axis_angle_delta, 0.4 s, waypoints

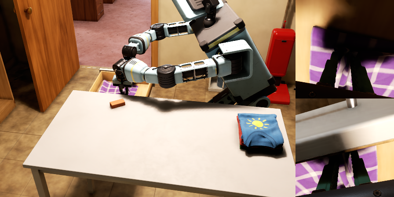R 604 -66 741, 6 21 -98, -96 28 0, 22. L 635 34 739, -5 -20 -98, 97 -26 0, 22. Base. Camera 603 1676 1813, -5 -82 -56, -100 7 -1

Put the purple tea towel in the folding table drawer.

right position: -0.5 0.2 -0.3; rotation: 0.95 -0.29 0.07 0.1; gripper: 3.4
left position: -0.7 0.1 -0.4; gripper: 3.4
base: 0.0 0.0 0.0
